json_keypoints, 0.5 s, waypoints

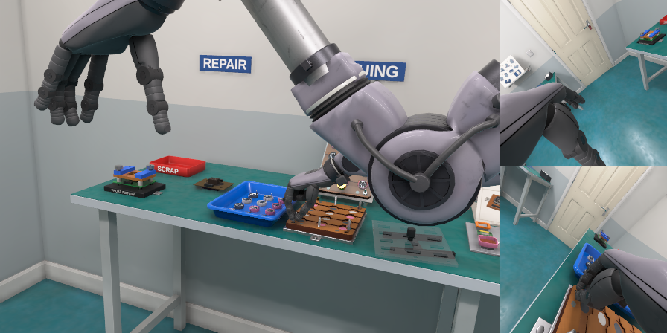R 537 -323 42, 18 -2 -98, 98 1 18, 0, tips 15 41 124, 21 54 125, 5 52 123, -11 41 60, -27 39 55. L 581 256 348, 0 0 -100, -100 0 0, 96, tips 15 12 123, 26 -105 124, 5 -106 125, -16 -106 122, -40 -102 103. Base. Camera 254 633 421, 38 -89 -25, -91 -41 4
{"right": {"points": [515.4, -321.2, 159.6, 527.6, -323.2, 39.8, 547.3, -323.1, 43.5], "thumb": [15.3, 41.0, 124.1], "index": [21.1, 54.4, 124.7], "middle": [5.0, 52.4, 123.1], "ring": [-11.5, 40.8, 60.2], "little": [-27.4, 38.9, 54.7]}, "left": {"points": [581.2, 256.5, 467.6, 523.5, 256.2, 347.5, 639.5, 256.2, 347.7], "thumb": [15.0, 12.0, 123.1], "index": [25.9, -105.4, 124.4], "middle": [5.0, -106.2, 125.3], "ring": [-16.1, -106.3, 121.7], "little": [-39.7, -102.0, 103.2]}, "base": [0.0, 0.0, 0.000]}

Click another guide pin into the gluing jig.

{"right": {"points": [506.6, -315.2, 135.8, 515.2, -315.9, 15.7, 534.9, -315.8, 18.8], "thumb": [15.3, 46.2, 123.3], "index": [21.1, 52.7, 125.0], "middle": [5.0, 51.7, 124.5], "ring": [-11.4, 40.3, 60.8], "little": [-27.2, 38.9, 54.6]}, "left": {"points": [581.8, 255.8, 466.4, 524.1, 255.5, 346.3, 640.1, 255.4, 346.6]}, "base": [0.0, -0.1, 0.000]}
